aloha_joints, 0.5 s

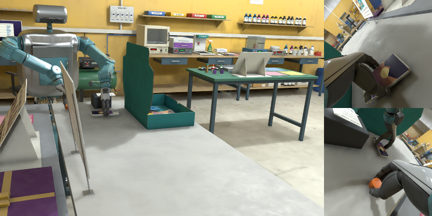R joints 100 21 -120 107 40 -54 90, 496 -34 22, 0 0 -100, 94 35 0, 25, tips 15 25 124, 21 65 126, 4 65 125. L joints 75 15 -70 53 51 -51 21, 689 112 21, 0 0 -100, -95 31 0, 73, tips 15 -4 124, 21 -91 125, 4 -92 125. Torso joints 278. Base. Camera 2351 -700 568, -77 57 -27, 58 81 5
[1.311, 0.269, -1.228, 0.925, 0.899, -0.892, 0.367, 0.76, 0.015, -0.004, 0.124, 0.021, -0.091, 0.125, 0.004, -0.092, 0.125, 1.753, 0.372, -2.089, 1.872, 0.690, -0.945, 1.579, 0.26, 0.015, 0.025, 0.124, 0.021, 0.065, 0.126, 0.004, 0.065, 0.125, 0.278, 0.000, 0.000, 0.000]

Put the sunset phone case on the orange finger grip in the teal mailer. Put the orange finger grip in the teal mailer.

[1.384, 0.324, -1.244, 1.052, 0.934, -0.990, 0.425, 0.61, 0.015, -0.018, 0.124, 0.021, -0.082, 0.125, 0.004, -0.088, 0.125, 1.853, 0.407, -2.046, 1.940, 0.809, -0.978, 1.525, 0.11, 0.016, 0.039, 0.121, 0.020, 0.055, 0.123, 0.004, 0.061, 0.124, 0.278, 0.000, 0.000, 0.000]
